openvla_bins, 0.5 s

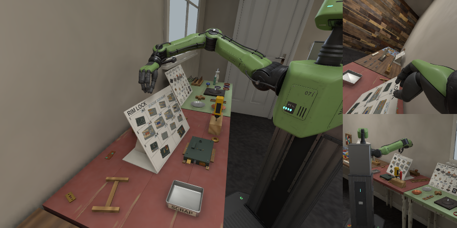R -102 -108 728, -8 99 8, -41 4 -91, 16, tips 15 32 124, 24 62 125, 7 62 125, -10 40 66. Base. Camera 550, 3 -89 -45

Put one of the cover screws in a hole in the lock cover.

127 129 128 128 128 128 42 128 128 128 128 128 128 128 128 128 128 128 128 229 122 103
